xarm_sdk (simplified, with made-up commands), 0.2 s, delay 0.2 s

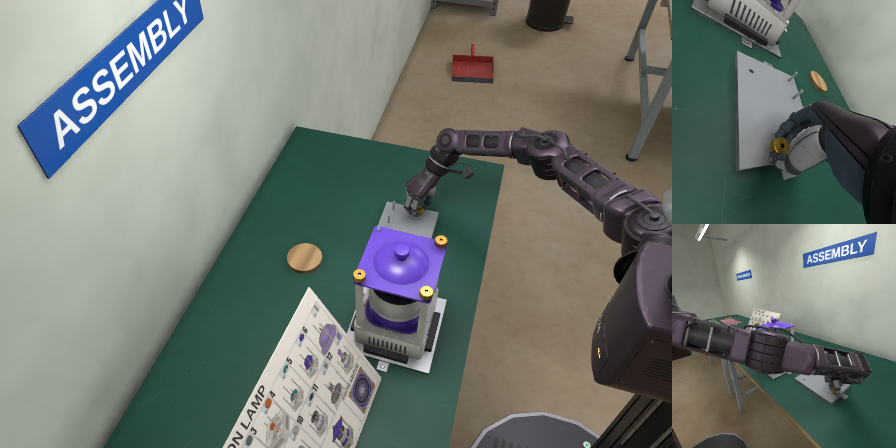R 522 -428 28, 0 0 -100, 62 79 0, 19, tips 13 24 104, 20 56 105, 5 56 105, -8 34 54, -18 33 48. Base. Camera 371 609 1124, 24 -62 -74, -95 -32 -3
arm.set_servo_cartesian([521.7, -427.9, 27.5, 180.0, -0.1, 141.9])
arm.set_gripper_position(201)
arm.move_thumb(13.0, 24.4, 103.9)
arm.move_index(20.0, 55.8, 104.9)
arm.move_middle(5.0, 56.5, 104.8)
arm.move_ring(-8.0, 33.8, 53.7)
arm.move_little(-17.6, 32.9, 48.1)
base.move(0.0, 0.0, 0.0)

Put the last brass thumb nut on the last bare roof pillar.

arm.set_servo_cartesian([521.8, -428.1, 38.9, 180.0, -0.1, 141.9])
arm.set_gripper_position(39)
arm.move_thumb(13.6, 32.2, 101.7)
arm.move_index(19.0, 49.7, 104.0)
arm.move_middle(5.0, 49.3, 102.8)
arm.move_ring(-8.0, 33.8, 51.0)
arm.move_little(-17.0, 33.0, 45.9)
base.move(0.2, 0.1, 0.0)
